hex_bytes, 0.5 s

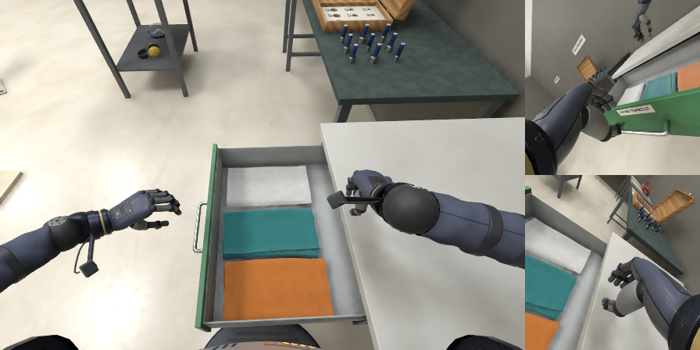R 217 518 297, 0 100 7, 10 -7 99, 34, tips 15 23 124, 21 71 125, 4 72 126, -12 71 121, -28 73 109. L -243 593 293, 48 83 28, -69 56 -46, 34, tips 15 -23 124, 21 -71 125, 4 -71 125, -12 -72 121, -28 -73 109. Base. Head 0 54. Camera 1409, 0 81 59, 100 0 0

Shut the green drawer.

65F8F27377C47FD896A5980080080080080080080080080080080080080080080073C9819829BF9D1AC0A5E800800800800800800800800800800800800800800800800800800800800
